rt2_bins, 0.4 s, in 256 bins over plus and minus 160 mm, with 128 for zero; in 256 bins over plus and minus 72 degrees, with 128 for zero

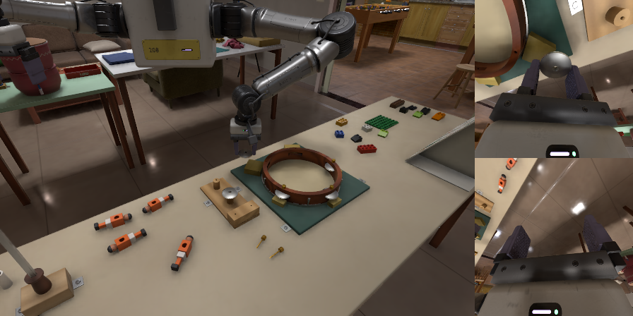R 512 -258 392, 0 0 -100, 0 -100 0, 94. L 378 271 108, 0 0 -100, -1 -100 0, 47. Base. Camera 1088 254 574, -82 -1 -58, -1 100 0

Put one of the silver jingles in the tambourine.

0 128 128 128 128 128 128 0 86 187 124 128 128 128 156 128 128 128
